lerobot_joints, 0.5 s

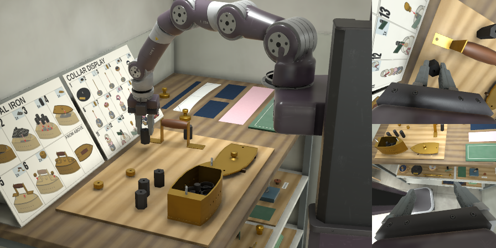R joints 9 26 23 120 70 46 15, 353 -81 263, -1 68 -73, 100 1 -1, 94. L joints 59 80 -1 65 14 34 110, 362 625 75, 15 -1 -99, -1 -100 0, 27. Torso joints 842. Base. Camera -1384 240 818, 92 13 -37, 14 -99 1
{"right_j1.pos": 8.9, "right_j2.pos": 26.1, "right_j3.pos": 22.9, "right_j4.pos": 120.3, "right_j5.pos": 69.6, "right_j6.pos": 45.8, "right_j7.pos": 15.4, "right_grip.pos": 100, "left_j1.pos": 58.6, "left_j2.pos": 79.6, "left_j3.pos": -1.4, "left_j4.pos": 64.5, "left_j5.pos": 14.0, "left_j6.pos": 33.5, "left_j7.pos": 109.5, "left_grip.pos": 29, "t1.pos": 842.3, "forward.pos": 0.0, "left.pos": 0.0, "turn_left.pos": 0.0}

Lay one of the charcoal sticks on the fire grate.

{"right_j1.pos": 8.8, "right_j2.pos": 26.1, "right_j3.pos": 22.9, "right_j4.pos": 120.3, "right_j5.pos": 69.7, "right_j6.pos": 45.8, "right_j7.pos": 15.5, "right_grip.pos": 100, "left_j1.pos": 64.5, "left_j2.pos": 52.5, "left_j3.pos": 13.9, "left_j4.pos": 97.8, "left_j5.pos": 34.1, "left_j6.pos": 12.5, "left_j7.pos": 95.9, "left_grip.pos": 23, "t1.pos": 842.3, "forward.pos": 0.0, "left.pos": 0.0, "turn_left.pos": 0.0}
